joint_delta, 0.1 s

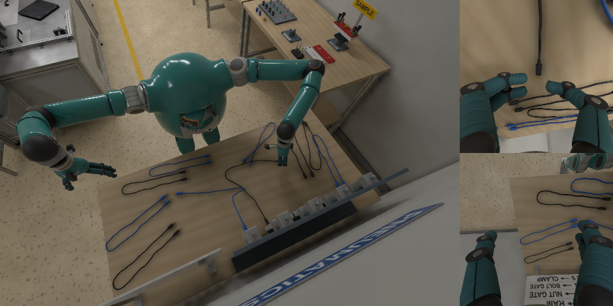R joints -12 99 58 108 110 -114 -64, 314 -464 255, 0 0 -100, 0 100 0, 126, tips 0 -75 146, 12 74 147, -12 74 147. L joints 100 84 -87 119 88 -80 29, 439 310 62, 7 14 -99, -88 48 1, 26, tips 0 22 130, 12 -21 130, -12 -21 131. Torso joints 445. Base. Camera 752 -124 974, -42 20 -88, 40 92 2

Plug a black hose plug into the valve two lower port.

L480503493506483515512501t500500500i500500500m500500500
